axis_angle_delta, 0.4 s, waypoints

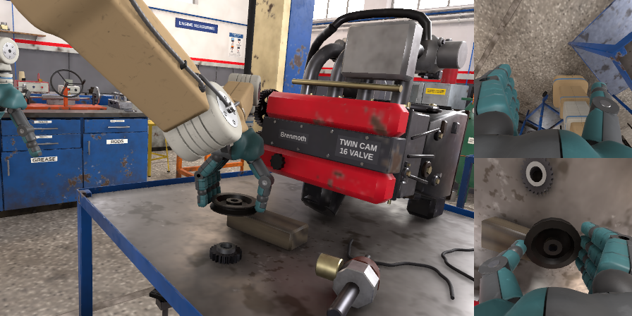R 568 -445 91, 0 2 -100, 21 98 1, 108, tips 0 -68 181, 43 66 184, 14 66 184, -14 66 184, -43 66 184. L 653 240 144, 0 0 -100, 0 -100 0, 156, tips 0 97 180, 43 -93 183, 14 -93 183, -14 -93 183, -43 -93 183. Camera -330 -543 379, 97 11 -20, 12 -99 7

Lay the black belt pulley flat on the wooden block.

right position: 0.0 -7.5 0.1; rotation: -0.08 0.01 -1.00 7.0; gripper: 9.4; thumb: 0.0 2.8 -0.1; index: 0.0 -1.2 0.0; middle: 0.0 -1.3 0.0; ring: 0.0 -1.2 0.0; little: 0.0 -1.2 0.0
left position: 0.0 0.0 0.0
